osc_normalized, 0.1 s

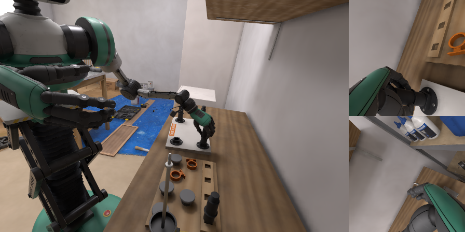R 455 -56 411, 17 99 -2, 91 -16 -38, 96, tips 15 -12 123, 21 106 124, 4 106 125, -13 107 122, -28 104 102. L 477 471 86, 15 35 -93, -99 12 -11, 25, tips 11 -27 123, 20 -66 125, 4 -68 125, -12 -61 122, -27 -63 109. Base. Camera 748 -215 503, -51 75 -42, 80 59 9

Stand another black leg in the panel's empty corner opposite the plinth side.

[0.000, 0.000, 0.000, 0.000, 0.000, 0.000, -1.00, 0.000, 0.000, 0.000, 0.000, 0.000, 0.000, 0.000, 0.000, 0.000, 0.000, 0.000, 0.000, 0.000, 0.000, 0.000, -0.003, 0.000, 0.011, 0.000, 0.000, 0.000, 0.46, -0.005, 0.006, 0.001, 0.000, -0.015, 0.001, -0.001, -0.015, 0.001, 0.000, -0.007, 0.000, 0.000, 0.000, 0.000, 0.000, 0.000, 0.000]
